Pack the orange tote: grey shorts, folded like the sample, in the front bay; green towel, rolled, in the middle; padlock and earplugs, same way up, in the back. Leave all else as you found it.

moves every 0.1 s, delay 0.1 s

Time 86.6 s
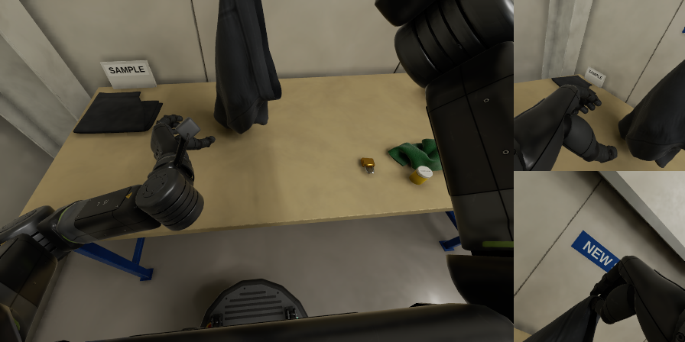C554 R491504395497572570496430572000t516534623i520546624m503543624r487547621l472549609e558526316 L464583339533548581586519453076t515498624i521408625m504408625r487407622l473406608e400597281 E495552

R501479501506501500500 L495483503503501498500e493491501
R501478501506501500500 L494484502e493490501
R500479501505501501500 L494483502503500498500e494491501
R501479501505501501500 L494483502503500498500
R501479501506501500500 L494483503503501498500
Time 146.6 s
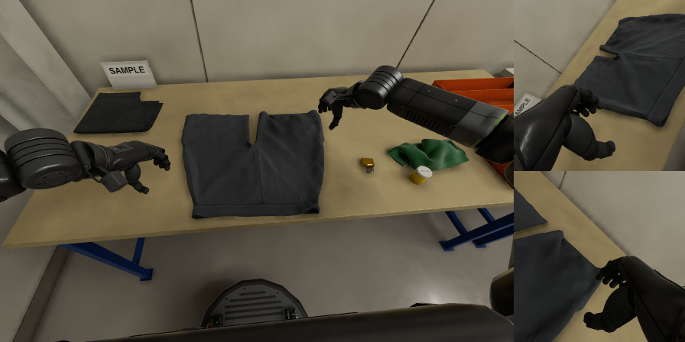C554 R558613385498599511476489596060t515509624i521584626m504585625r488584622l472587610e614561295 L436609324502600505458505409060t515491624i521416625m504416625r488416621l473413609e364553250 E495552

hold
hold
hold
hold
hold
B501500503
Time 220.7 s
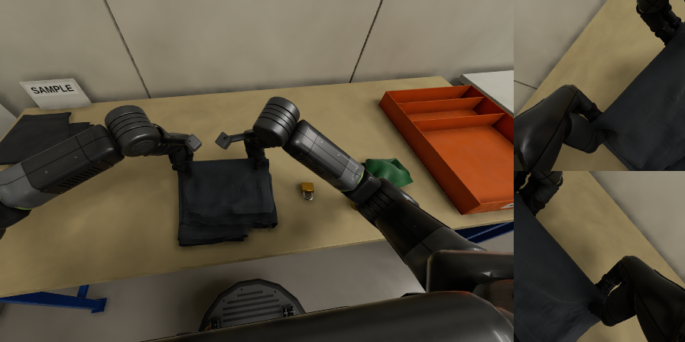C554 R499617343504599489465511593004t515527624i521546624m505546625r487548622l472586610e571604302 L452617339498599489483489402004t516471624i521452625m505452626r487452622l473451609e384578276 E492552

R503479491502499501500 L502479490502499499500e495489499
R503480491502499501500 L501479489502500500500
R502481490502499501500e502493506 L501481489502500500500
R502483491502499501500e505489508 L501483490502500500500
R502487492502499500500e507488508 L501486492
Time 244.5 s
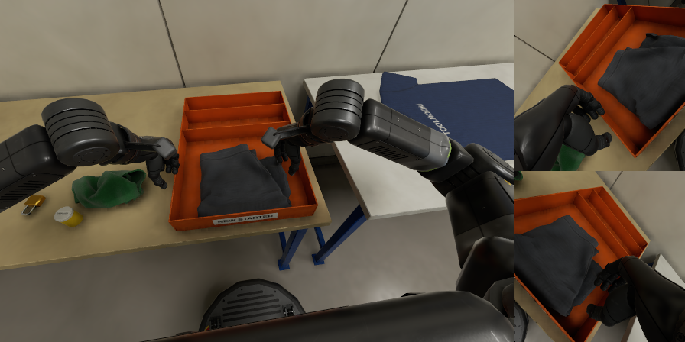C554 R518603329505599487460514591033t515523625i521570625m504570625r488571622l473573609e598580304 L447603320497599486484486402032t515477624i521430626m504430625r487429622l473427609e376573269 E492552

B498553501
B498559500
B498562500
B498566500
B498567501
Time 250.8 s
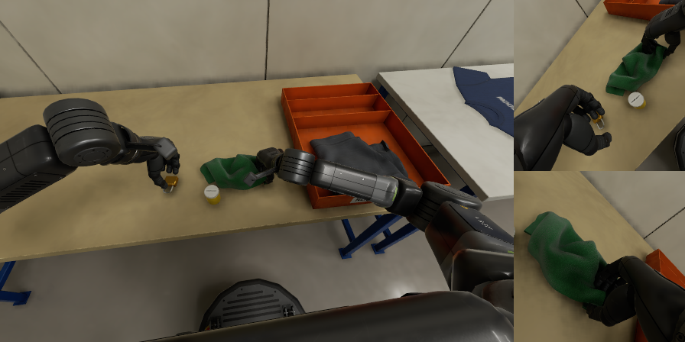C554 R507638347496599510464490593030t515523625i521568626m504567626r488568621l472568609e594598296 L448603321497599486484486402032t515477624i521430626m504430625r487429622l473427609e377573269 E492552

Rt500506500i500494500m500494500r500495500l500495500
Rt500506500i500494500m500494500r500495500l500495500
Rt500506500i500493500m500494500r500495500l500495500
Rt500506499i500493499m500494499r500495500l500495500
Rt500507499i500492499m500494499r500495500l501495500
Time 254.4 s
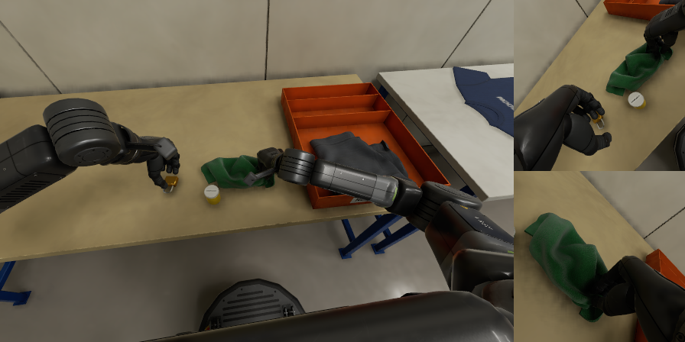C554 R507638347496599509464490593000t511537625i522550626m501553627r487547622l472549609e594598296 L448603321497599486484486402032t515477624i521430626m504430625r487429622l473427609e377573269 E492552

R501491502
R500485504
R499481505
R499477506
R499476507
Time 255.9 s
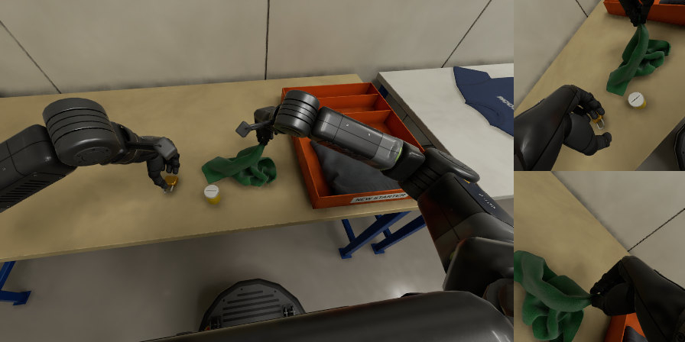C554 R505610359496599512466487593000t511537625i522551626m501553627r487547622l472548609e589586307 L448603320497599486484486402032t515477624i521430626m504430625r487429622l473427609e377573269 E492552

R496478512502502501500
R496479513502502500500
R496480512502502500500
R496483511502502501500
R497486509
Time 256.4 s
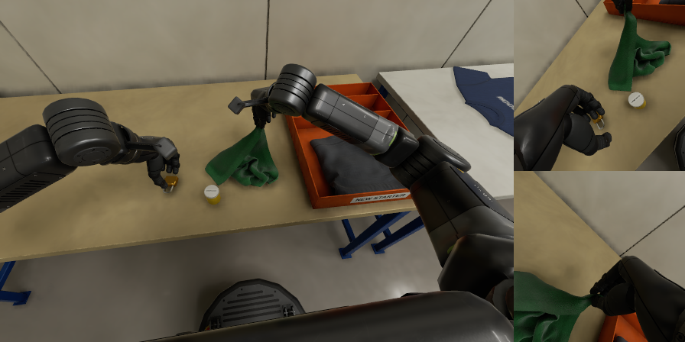C554 R502600366496599515469484594000t511537625i522551626m501553627r487547622l472548609e584582312 L448603320497599486484486402032t515477624i521430626m504430625r487429622l473427609e377573269 E492552

R498490506502501501500
R499494503
hold
hold
hold
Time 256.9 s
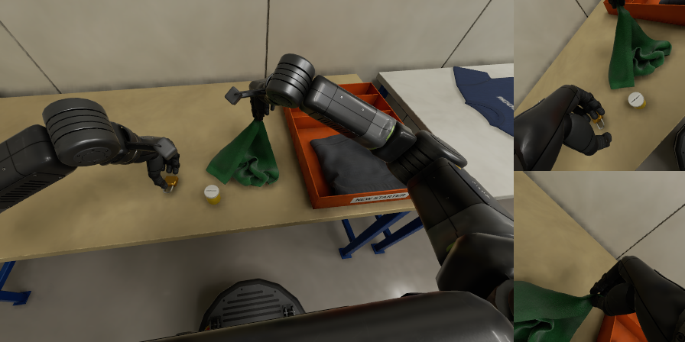C554 R501596369495598517470482594000t511537625i522551626m501553627r487547622l472548609e582580313 L448603320497599486484486402032t515477624i521430626m504430625r487429622l473427609e377573269 E492552

hold
hold
R501499498
hold
hold
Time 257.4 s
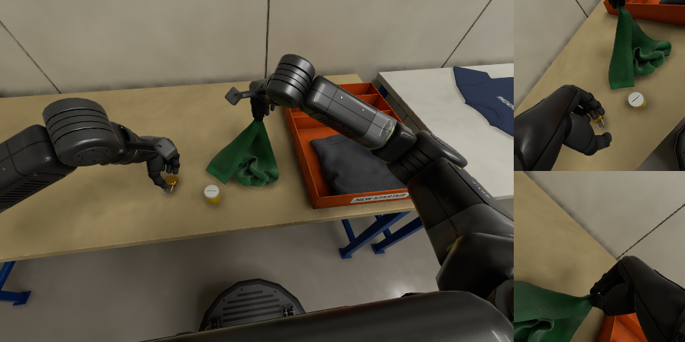C554 R501597369495598517470482594000t511537625i522551626m501553627r487547622l472548609e582581313 L448603320497599486484486402032t515477624i521430626m504430625r487429622l473427609e377573269 E492552

R501498499
hold
hold
R501499499
hold
hold
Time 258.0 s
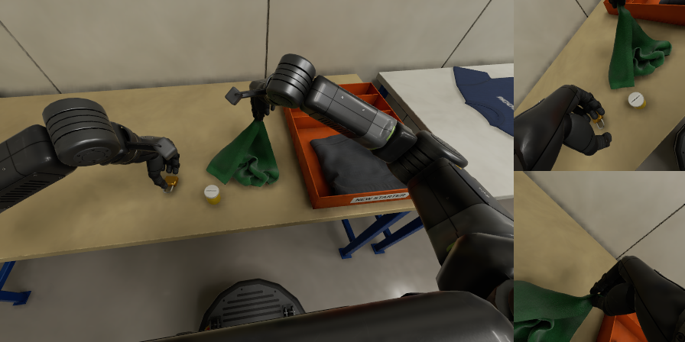C554 R502596369495598517470482594000t511537625i522551626m501553627r487547622l472548609e582580313 L448603320497599486484486402032t515477624i521430626m504430625r487429622l473427609e377573269 E492552

R503501501 L503500502501499500500t500504500i500496500m500496500r500495500l500496500
R505502504 L506501505502498500500t500509500i500491500m500491500r500491500l500491500
R507504508 L510503509503497500500
R509506510499499500500 L512504512504496499500
R511508511 L514506515505496499500
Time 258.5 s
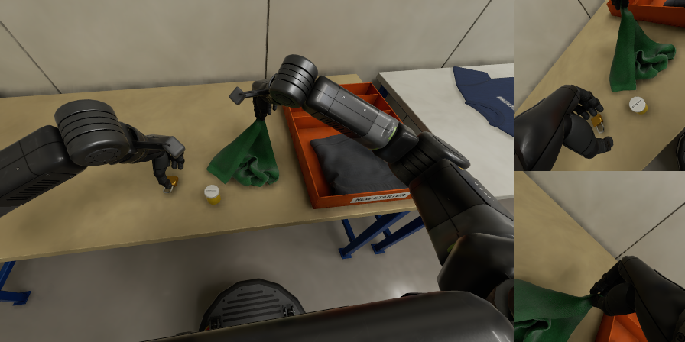C554 R504598371495598517470482594000t511537625i522551626m501553627r487547622l472548609e583581313 L451604323498599489487489402048t515484624i521422626m504421625r487421622l473419609e379574271 E492552

R512508512500499500500 L515507516505495499500
R512509512 L516507516505495500500
R512509512500499500500 L516508516505495500500
R511509511500498500500 L515508516505495500500
R511508511 L514509516504495500500
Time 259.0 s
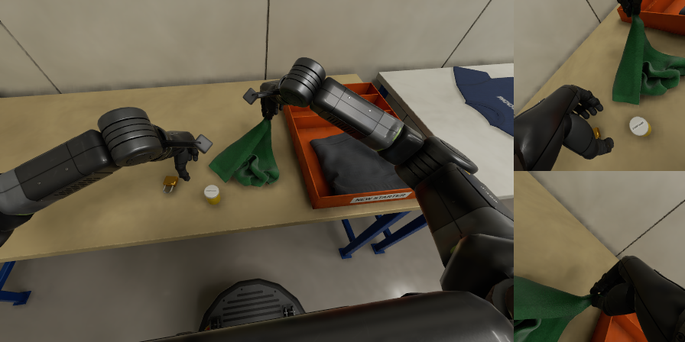C554 R509603378495599516468483593000t511537625i522551626m501553627r487547622l472548609e586582311 L458608332500600497495497400050t515485624i521421626m504421625r487421622l473418609e386579278 E492552

R510509511 L515509516504495500500
R510509512500499500500 L515510516504495500500
R510509511500498500500e505498498 L514510515503495500500
R510509511 L513511515503495500500
R510508510501498500500 L513512515503496500500
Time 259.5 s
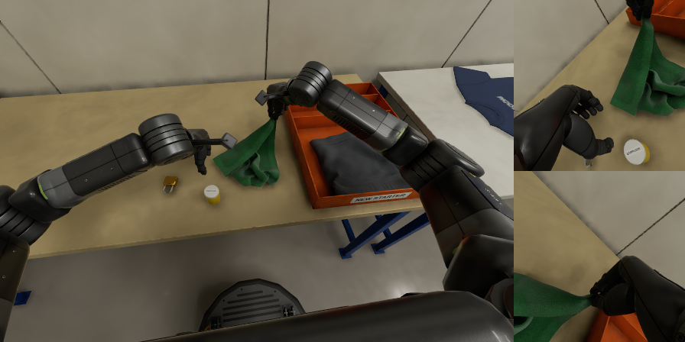C554 R514608384494599516466483592000t511537625i522551626m501553627r487547622l472548609e588582309 L466614341500600503504503400050t515485624i521421626m504421625r487421622l473418609e395583284 E492552

R509509510 L513513514503496500500
R509508510500498500500 L512512514502496500500
R507507508 L511510512502496500500
R506505506 L508509509502497500500
R504504504501499500500 L506506506501498500500
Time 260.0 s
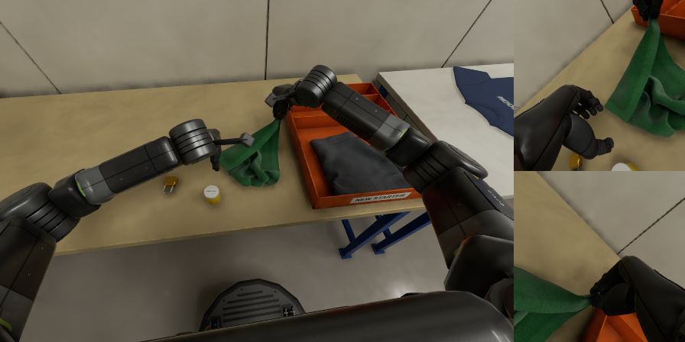C554 R519613389494599516463483592000t511537625i522551626m501553627r487547622l472548609e590583308 L472620348499600506511506401050t515485624i521421626m504421625r487421622l473418609e403587288 E492552

L503503503
hold
hold
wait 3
R498498499 L498498499
hold
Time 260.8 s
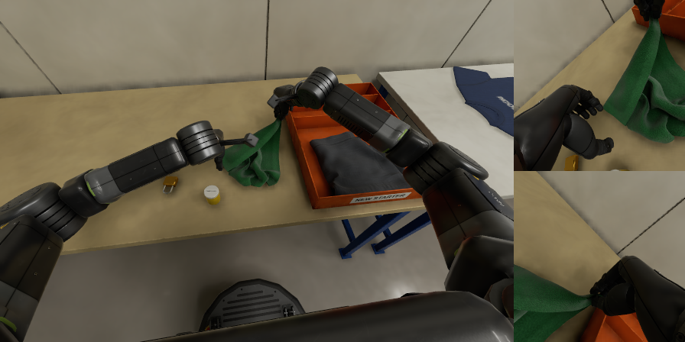C554 R519614390494598516463483591000t511537625i522551626m501553627r487547622l472548609e590583308 L473622350499600507512507401050t515485624i521421626m504421625r487421622l473418609e405589289 E492552

hold
hold
R500499496 L499499499501502500500t500498500i500502500m500502500r500502500l500502500
R500499493499500500500 L498500500501505500500t500494500i500503500m500501500e493496498
R501498489 L496501500500509500500t500499500i500502500m500502500
R500497487 L495501501500512500500
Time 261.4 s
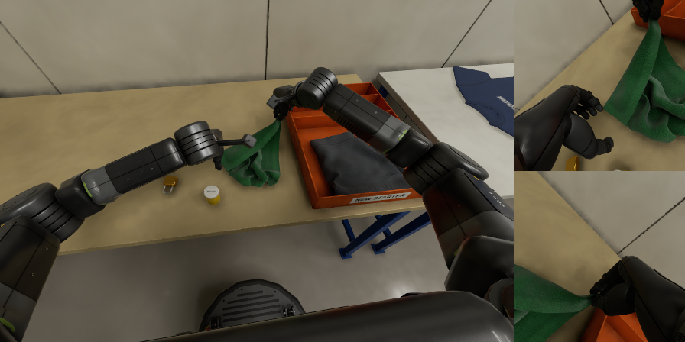C554 R519614389494599516463483591000t511537625i522551626m501553627r487547622l472548609e590583308 L472622350499600507509507401047t515484624i521422626m504422625r487422622l473420609e404588288 E492552

R500498485 L494501501500515500500t500502500
R500498483 L494501502500516500500
R501498483499500500500 L493501502500516499500
R501497483 L493501502500516499500
R501498483 L494501502500516500500
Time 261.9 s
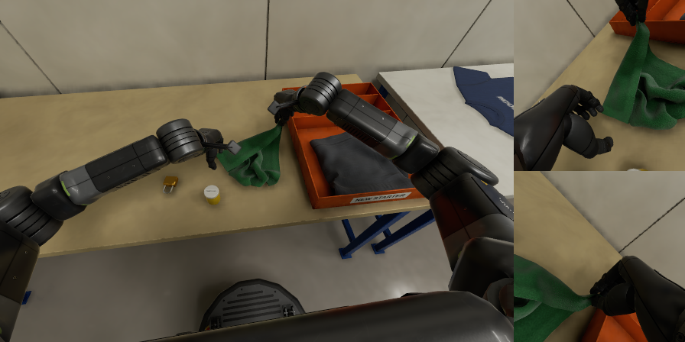C554 R519613382494599515463484591000t511537625i522551626m501553627r487547622l472548609e594584305 L470623351501600507484507402046t515484624i521423626m504423625r487422622l473420609e397585284 E492552

R501498483499500499500 L494501502501516500500
R501497483 L494502502501516500500
R501497483 L494502502500517500500
R501498483499500500500 L494502502500517500500
R501498483 L494501502500516499500
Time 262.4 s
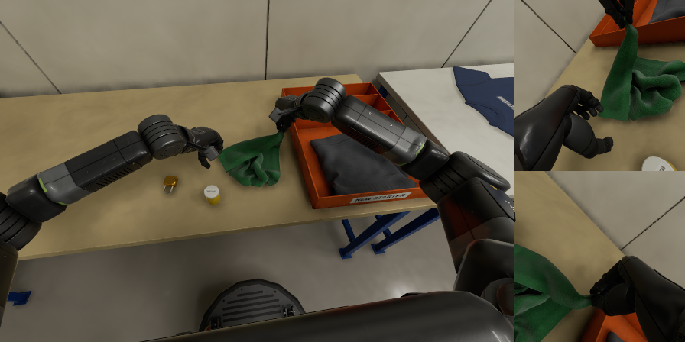C554 R520613373495599514463485592000t511537625i522551626m501553627r487547622l472548609e598584303 L467624353503600507456507410046t515484624i521423626m504423625r487422622l473420609e391582281 E492552

R501498484 L493501502500514499500e494491499
R501498485e507497497 L494500502500513500500
R501498488499499500500 L496500501500511500500
R500498491 L497500501500508500500
L498500500500504500500
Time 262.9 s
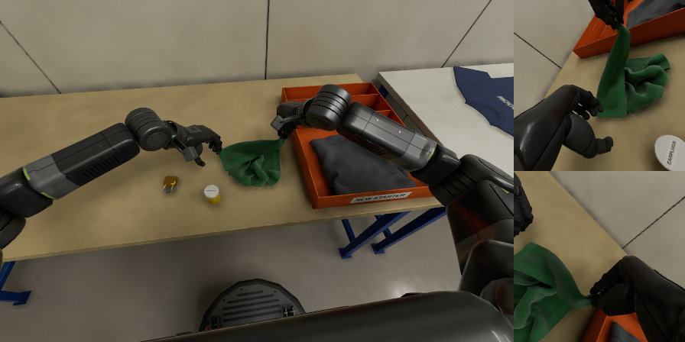C554 R521612366494599513462486592000t511537625i522551626m501553627r487547622l472548609e601584301 L464625354505600505436507424046t515484624i521423626m504423625r487422622l473420609e388579280 E492552

R500499497
hold
hold
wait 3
L503500500501503500500t500499500i500502500m500501500r500501500l500502500
L507502502501505499500t500497500m500501500r500503500l500503500
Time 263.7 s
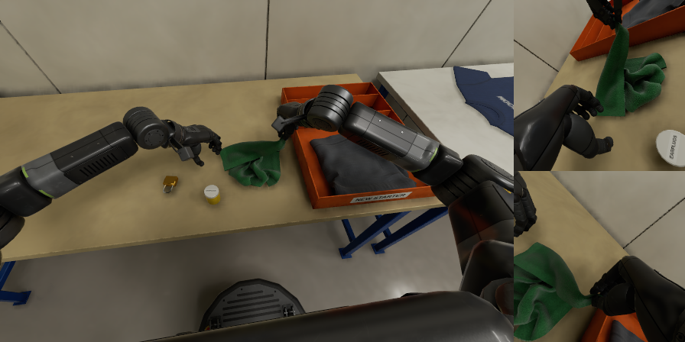C554 R521612365494599512462487591000t511537625i522551626m501553627r487547622l472548609e601584300 L464625354505600505433507426046t515484624i521423626m504423625r487422622l473420609e388578280 E492552

L511505503501507499500t501490499i500506499m500502500
L512507504501509499500t500499500i500502500m500500501
L514510504501510498500t501492499i500505499m500503500
L513512505502510498500t500503500i500498500m500501500
L511515503502510498500
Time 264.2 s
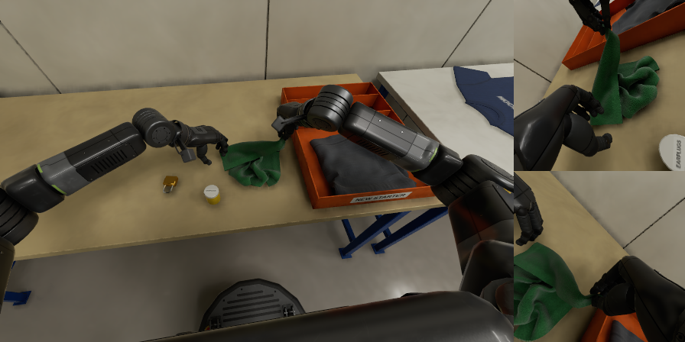C554 R521612365494599512462487591000t511537625i522551626m501553627r487547622l472548609e601584300 L469628356508600506424510435038t515478624i521427625m504424626r487425622l473423609e392580283 E492552

L508517502502509498500
L505517500501506498500
L503516500501504499500
L501513499501502499500
L500509499
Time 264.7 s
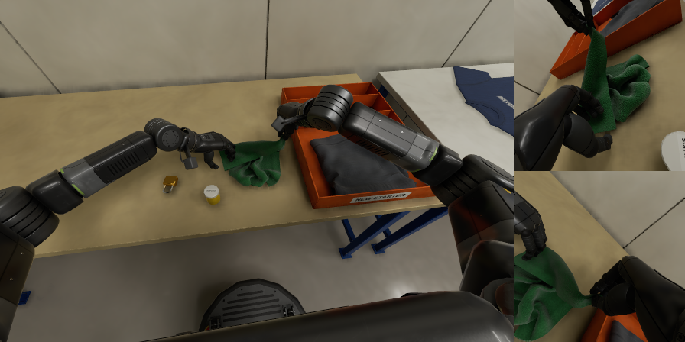C554 R521612365494599512462487591000t511537625i522551626m501553627r487547622l472548609e601584300 L473637358511599507417513446040t515480624i521426625m504425625r487425622l473423609e396585284 E492552

L499504499
hold
hold
hold
L500500499
L500501499
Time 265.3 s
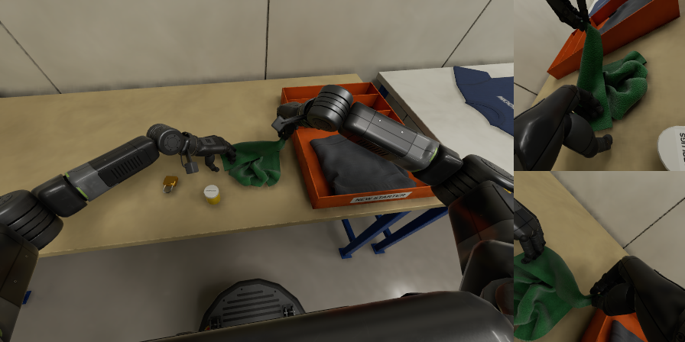C554 R521612365494599512462487591000t511537625i522551626m501553627r487547622l472548609e601584300 L473640358512599507416514447040t515480624i521426625m504425625r487425622l473423609e397587284 E492552

L500502499
L500502500
L501502500
L501502499
L500502499
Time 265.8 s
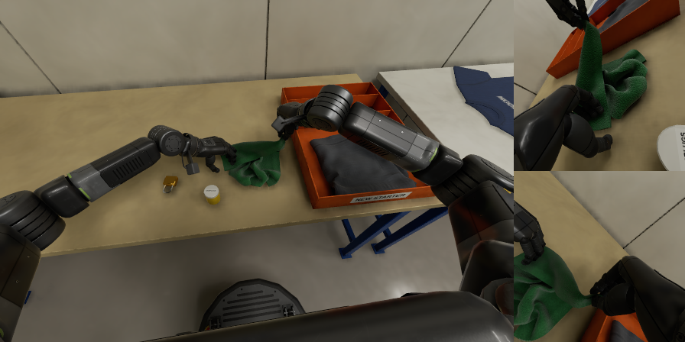C554 R521612365494599512462487591000t511537625i522551626m501553627r487547622l472548609e601584300 L473641358512599507416514447040t515480624i521426625m504425625r487425622l473423609e397588284 E492552

L500502499
L500502500
L500503499
L500503499
Lm500501500
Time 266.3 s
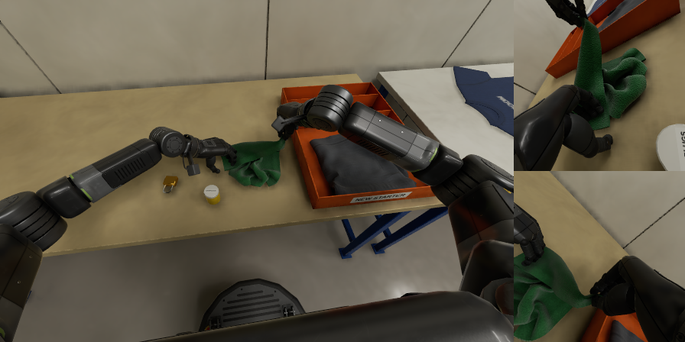C554 R521612365494599512462487591000t511537625i522551626m501553627r487547622l472548609e601584300 L473642358512599508416514447040t516480624i521426625m504425625r487425622l473423609e398588284 E492552

Lt499501501
L500503499
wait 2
L500504499500501500500m499500500
L500504499499501502500
L500504499498500504500
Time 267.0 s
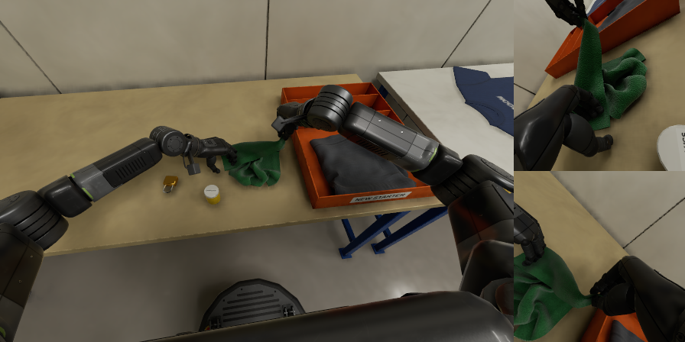C554 R520612365494599512462487591000t511537625i522551626m501553627r487547622l472548609e601584301 L474642359512599507416514447040t516481625i521426625m504426625r487425622l473423609e398588284 E492552

L500504499497500505500
L500503499497500505500t498500500
hold
L499503498m501500501
Lt501500500
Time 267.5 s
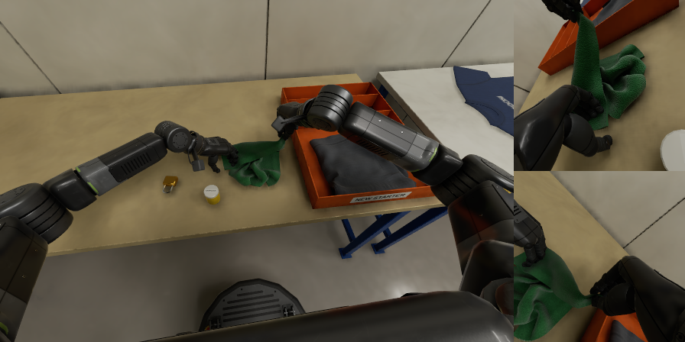C554 R520612365494599512462487591000t511537625i522551626m501553627r487547622l472548609e601584300 L474643358505600503415506447040t514481625i521426625m503426625r487425622l473423609e400586287 E492552

Li501500501
hold
hold
L499504498t500494500i500505500m500505500r500505500l500506500
Li500507500
Lm500505500r500505500l500506500
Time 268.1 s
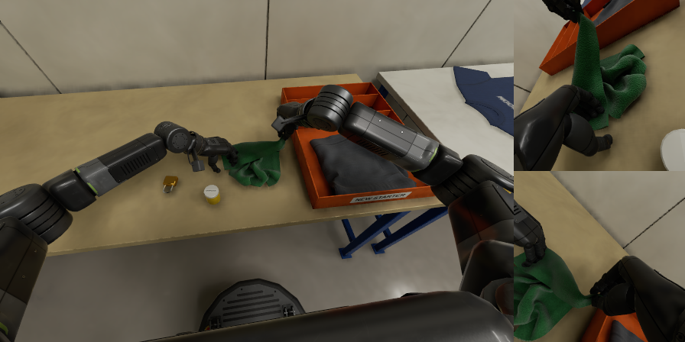C554 R520612365494599512462487591000t511537625i522551626m501553627r487547622l472548609e601584300 L474643359505600504416507447036t515478625i521427626m504427625r487428622l473426609e400586287 E492552

Lt500495500i500507500m500505500r500505500l500505500
Lt500495500i500508499m500505500r500505500l500505500
Lt500495500i500508499m500505500r500505500l500505500
Lt500495500i500508499m500505500r500505500l500505500
Lt500495500i500506500m500504501r500505500l500505500
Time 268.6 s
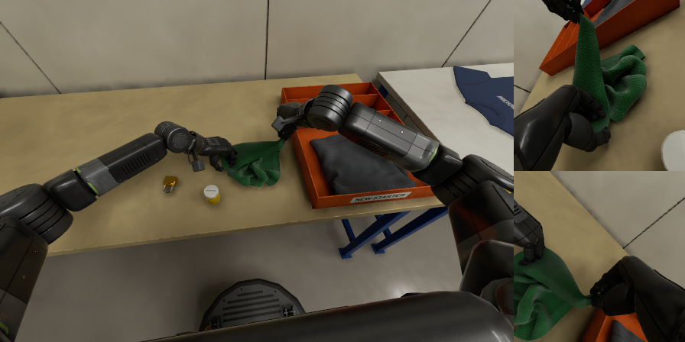C554 R520612365494599512462487591000t511537625i522551626m501553627r487547622l472548609e601584300 L474643359506600504415507447021t515471625i521436626m504434625r487435622l473434609e400587287 E492552

Lt500495500i500506500m500504501r500505500l500504500
Lt500495499i500507499m500504500r500505500l500504500
Lt500494500i500508499m500505500r500505500l500504500
Lt500495500i500507499m500505500r500505500l500504500
Lt500495500i500507499m500504500r500506500l500504500
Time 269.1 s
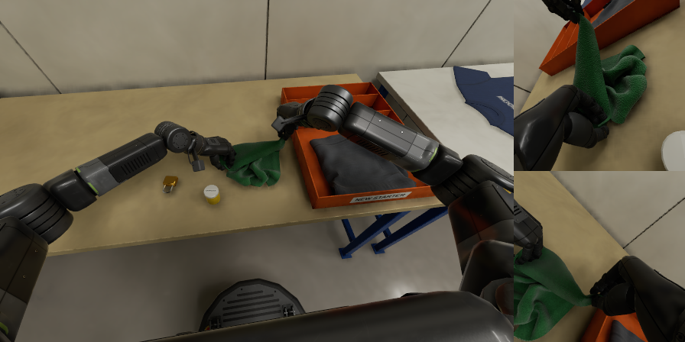C554 R520612365494599512462487591000t511537625i522551626m501553627r487547622l472548609e601584300 L474643359506600504415507447008t515464625i521443626m504440625r487443622l473440609e400586287 E492552

L497504497t500493499i500501499m500505500r500506500l500505500
Lt501492499m500505500r500506500
Lt501492499m500505500r500506500l500505500
Lm500505500l500505500
Lt501492497i499505498m500502499r500500499l500502500
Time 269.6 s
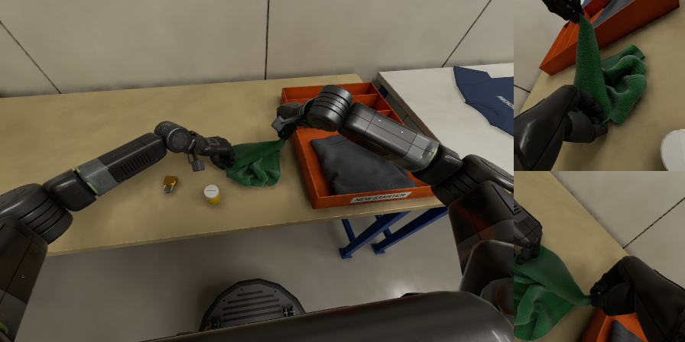C554 R520612365494599512462487591000t511537625i522551626m501553627r487547622l472548609e601584301 L474643359505600504415507447002t514460625i522442626m504445626r487451622l473447609e400586287 E492552

Lt503478491i499512496m500506497
Lt505467483i498519492m500509495
Lt506463480i498521491m500510495
Lt506464481
hold
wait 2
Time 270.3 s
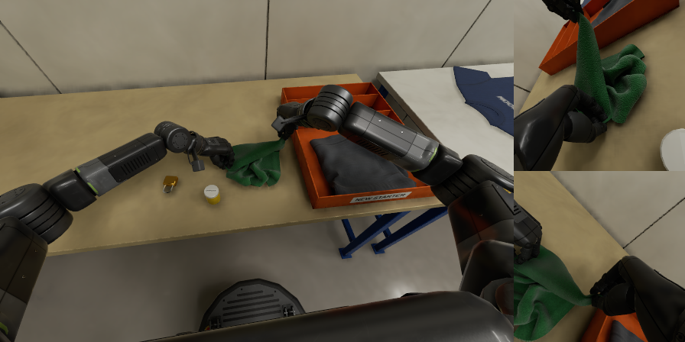C554 R520612365494599512462487591000t511537625i522551626m501553627r487547622l472548609e601584301 L474643359505600504416506447000t514458624i522444626m504445625r487450621l473448609e400586287 E492552

hold
hold
L499504498
hold
hold
hold
L499503498
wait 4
R499497499 L499498498499499501500
R499496499 L498492499499496500500
R500493500501501500500 L498483500500493500500
R500491499 L497474502501491500500
R500489499 L497468502501489500500
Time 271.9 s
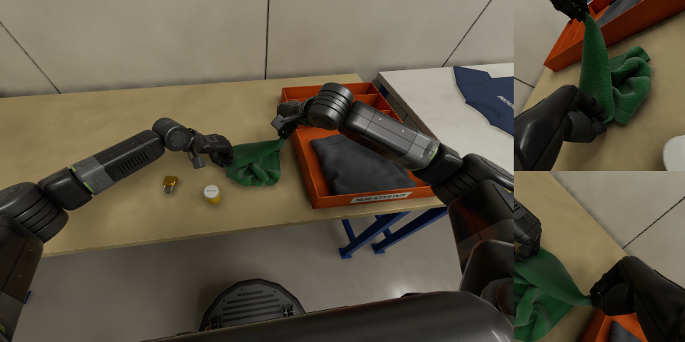C554 R521610365494599513463486592000t511537625i522551626m501553627r487547622l472548609e601583300 L473638358505600503419506441000t513458624i522444625m504444626r487450621l473448609e399585286 E492552

R500488500 L496466502500487499500
R501487501 L496467502500486499500
R501486502501499500500 L494467503501485499500
R501486502 L493467503501484499500
R501485503501499500500 L494468502501484499500e495487501
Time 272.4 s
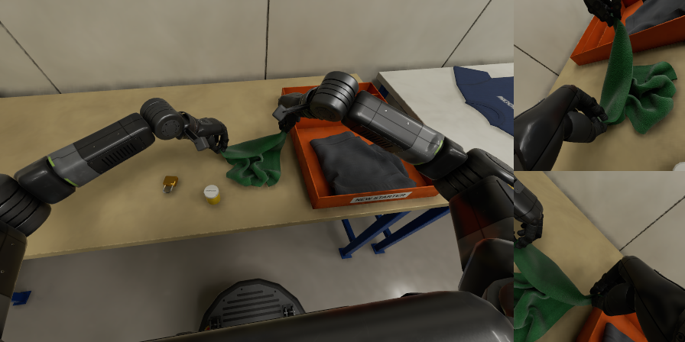C554 R521605366494599514462485591000t511537625i522551626m501553627r487547622l472548609e601581302 L471622360505600506436508424000t513458624i522444625m503444626r487450621l473448609e395579286 E492552

R501484503 L494468502501484499500e496486502
R501483503501499500500 L494468501502484499500
R500483503501499500500 L494467500502485499500
R500482503 L494466500502486499500
R500482503501499500500 L495465500502486499500
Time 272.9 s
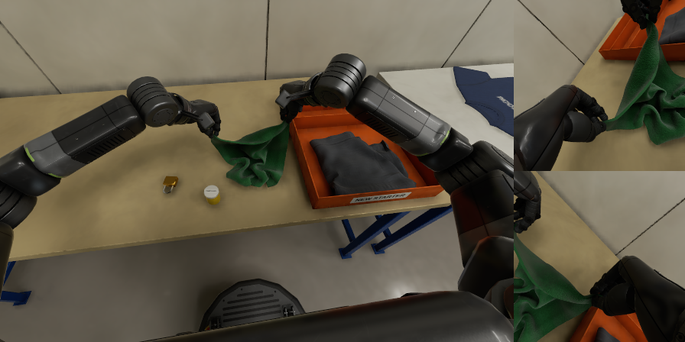C554 R521597368494599515461484591000t511537625i522551626m501553627r487547622l472548609e601578304 L468606362505599510459511410000t513456624i522445625m503443626r487450621l473448609e393574287 E492552

R501481503 L495467500502486500500
R501481502501499501500 L496468500503488500500
R500483502 L496471499503490500500t507467482
R500486501 L497477499502492499500
R499489500 L498483499502494500500
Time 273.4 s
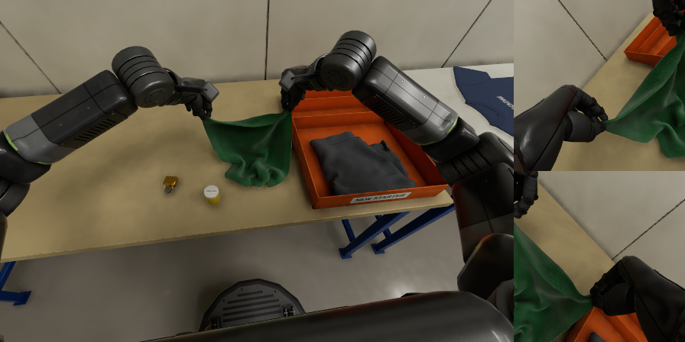C554 R521588370493598516460483590000t511537625i522551626m501553627r487547622l472548609e600575305 L465591362503599515479515403000t513456624i522445625m503443626r487450621l473448609e394568289 E492552

L499490499501497500500
hold
R500499499
hold
hold
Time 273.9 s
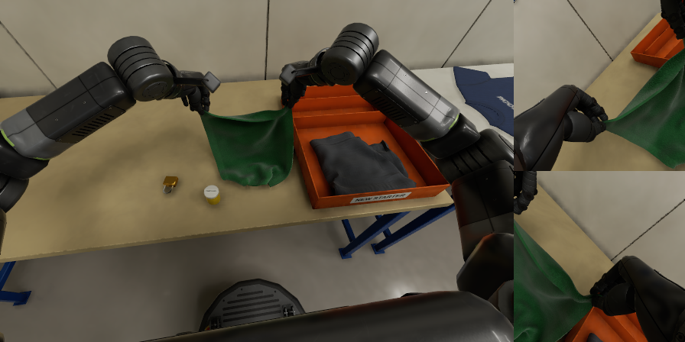C554 R521587370493598516460483590000t511537625i522551626m501553627r487547622l472548609e599574306 L465588362503599516483517403000t513456624i522445625m503443626r487450621l473448609e394566290 E492552

hold
hold
hold
hold
hold
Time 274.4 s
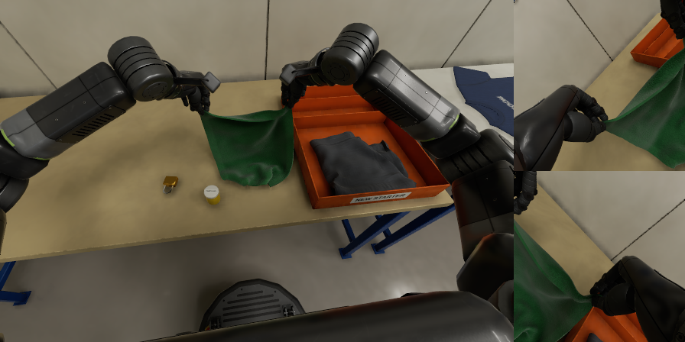C554 R522587370493598516460483590000t511537625i522551626m501553627r487547622l472548609e599574306 L465588362503599516483516403000t513456624i522445625m503443626r487450621l473448609e394566290 E492552

hold
hold
hold
hold
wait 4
R500492500502500500500 L499493499501499500500
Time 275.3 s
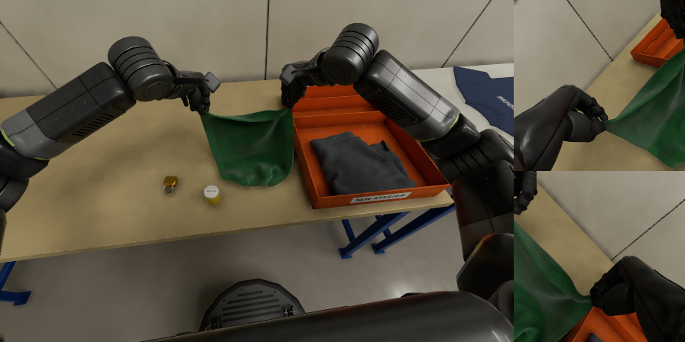C554 R522587370493598516460483590000t511537625i522551626m501553627r487547622l472548609e599574306 L465588362503599516483516403000t513456624i522445625m503443626r487450621l473448609e394566290 E492552

R500486500503500501500 L498486500503499499500e498492500
R500477501504500502500 L498477501505500499500
R501472501505500502500 L498472501506500499500
R501467502506500503500 L498467502507500499500
R501465503507500503500 L497463503507500499500
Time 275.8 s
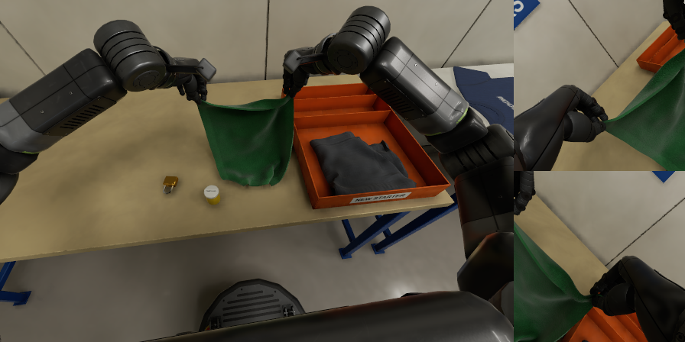C554 R522577371491597522460476589000t511537625i522551626m501553627r487547622l472548609e600571307 L465579363504597523484523404000t513456624i522445625m503443626r487450621l473448609e394563290 E492552

R501463503507500503500 L497462503508500499500
R501463503507499503500e501486503 L497462502508500499500
R501464502507499503500 L498463502508500498500
R501463502507500503500 L498462502508500498500
R501463502507500504500 L498463502508500499500e499485500
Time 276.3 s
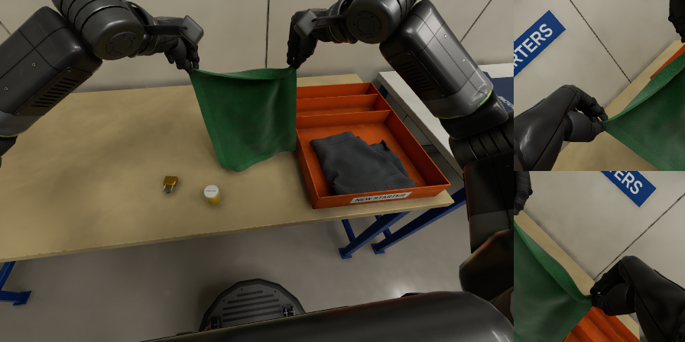C554 R522559374485593534461463585000t511537625i522551626m501553627r487547622l472548609e600565308 L464560366506593536485536408000t513456624i523445625m503443626r487450621l473448609e393556291 E492552

R501464503507500504500 L497464502508500499500l500501500
R501466503507500503500 L497466503507500499500
R500469502507500502500 L497469502506500499500t507473484
R500476501505500502500 L498474501505500499500
R501481501504500502500 L499481500504500499500
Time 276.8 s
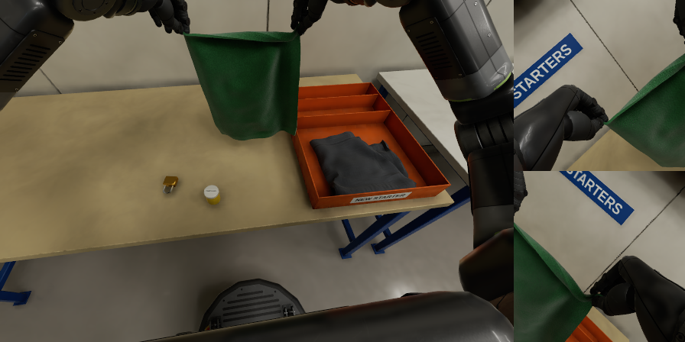C554 R522543376481588544463452580000t511537625i522551626m501553628r487547622l472548609e599560310 L462543368508588547485547413000t513448621i523447625m503445625r487450621l473449609e393550291 E492552

R501489500 L499489500
hold
hold
hold
hold
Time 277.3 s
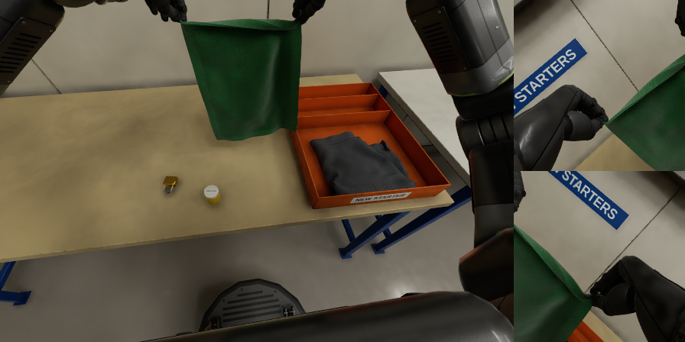C554 R523539376479586546464450579000t511537625i522551626m501553628r487547622l472548609e598559310 L462539369509587549485550414000t513448621i523447625m503445625r487450621l473449609e394548291 E492552

hold
hold
hold
hold
hold
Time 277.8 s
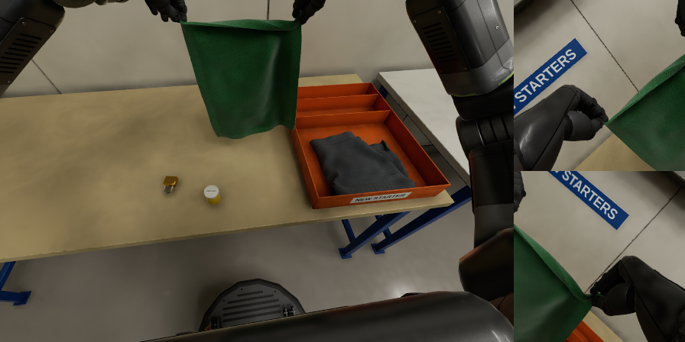C554 R523539376479586546464450579000t511537625i522551626m501553628r487547622l472548609e598559310 L462539368509587549485550414000t513448621i523447625m503445625r487450621l473449609e394549291 E492552

hold
hold
hold
hold
hold
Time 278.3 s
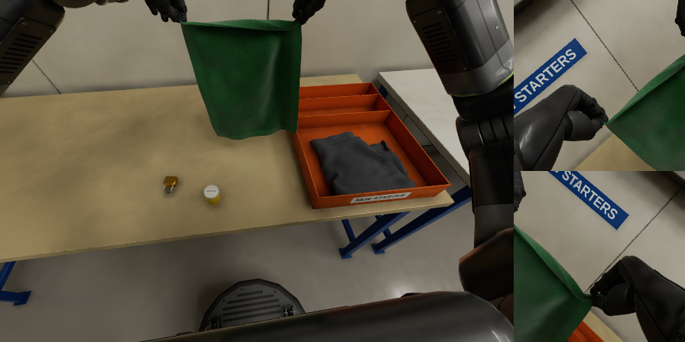C554 R523539376479586546464450579000t511537625i522551626m501553628r487547622l472548609e598559310 L462539368509587549485550414000t513448621i523447625m503445625r487450621l473449609e394549291 E492552

hold
hold
hold
hold
hold
